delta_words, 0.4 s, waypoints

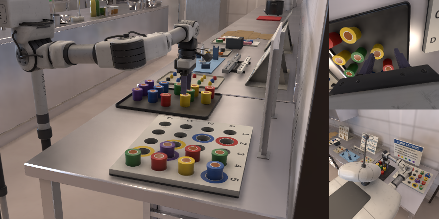R 87 404 1341, -1 100 0, -30 0 -95, 56. Base. Camera 487, 1 34 94, 100 -2 0

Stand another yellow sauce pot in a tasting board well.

R right 4 down 11 away 25 tipaway 0 B500500500
